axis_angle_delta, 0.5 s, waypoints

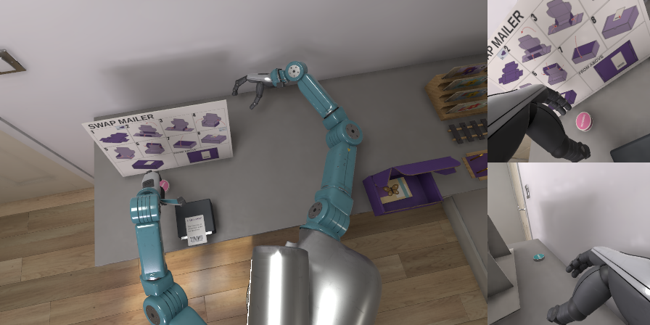R 583 -541 893, 21 67 -71, 97 -21 9, 70, tips 15 4 125, 21 89 125, 4 90 125. L 649 -89 907, 0 0 -100, -77 63 0, 69, tips 15 -5 125, 21 -89 125, 4 -89 125. Base. Camera 291 2 1812, 17 -32 -93, -88 -48 0

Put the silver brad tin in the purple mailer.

right position: 16.4 11.6 -2.9; rotation: 0.46 -0.19 -0.87 9.6; gripper: 7.2; thumb: 0.0 -0.1 0.0; index: 0.0 0.0 0.0; middle: 0.0 0.1 0.0
left position: 4.1 -2.5 -5.0; rotation: -0.02 0.01 1.00 9.4; gripper: 7.0; thumb: 0.0 0.0 0.0; index: 0.0 0.0 -0.1; middle: 0.0 0.1 0.0
base: 0.0 0.0 0.0
